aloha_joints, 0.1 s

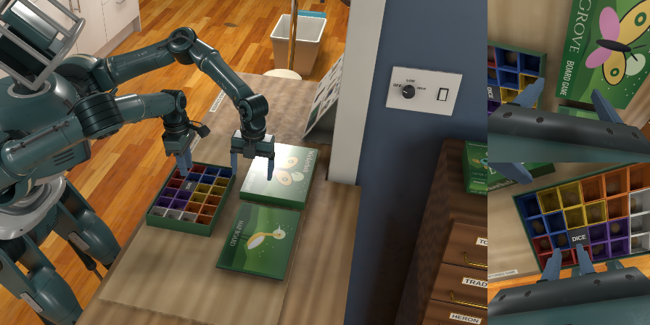R joints 122 -9 -113 89 -63 66 87, 388 115 85, 14 0 -99, 1 -100 0, 29. L joints 114 20 -126 69 -58 75 128, 568 155 76, 0 0 -100, 100 0 0, 90. Torso joints 348. Base. Camera 846 -1043 992, -20 79 -58, 97 25 1
[1.991, 0.350, -2.203, 1.213, -1.017, 1.301, 2.231, 0.82, 2.134, -0.156, -1.971, 1.549, -1.100, 1.150, 1.512, 0.27, 0.348, 0.000, 0.000, 0.000]

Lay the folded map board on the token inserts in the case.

[1.991, 0.349, -2.203, 1.212, -1.017, 1.301, 2.231, 0.82, 2.117, -0.027, -2.013, 1.587, -1.129, 1.145, 1.420, 0.35, 0.348, 0.000, 0.000, 0.000]
